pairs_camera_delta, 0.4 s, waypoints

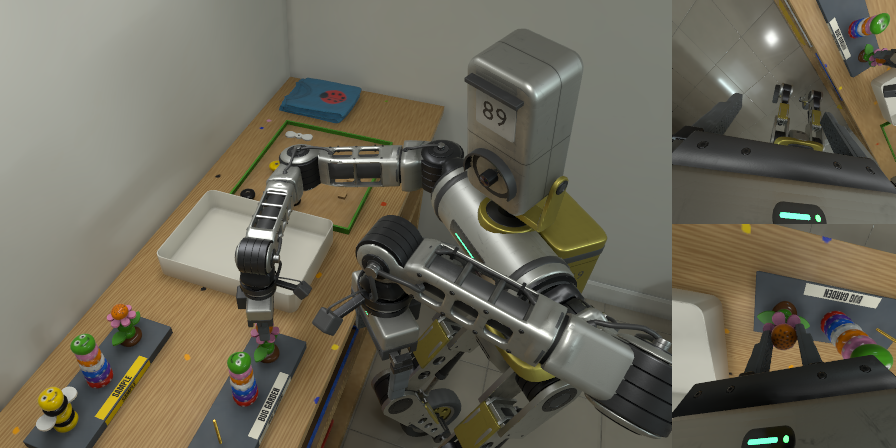R -144 209 1151, -1 73 69, 5 68 -73, 33. L 60 180 785, 0 73 69, -33 -65 69, 110. Base. Camera 1069, 1 -73 -69

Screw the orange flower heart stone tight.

R: position x=-1 y=-2 z=+1 rotation rx=-0.3 ry=+37.2 rz=+35.1 grip=-12 | L: position x=+0 y=+0 z=+0 | base forward=+0 left=+0 turn_left=+0.0
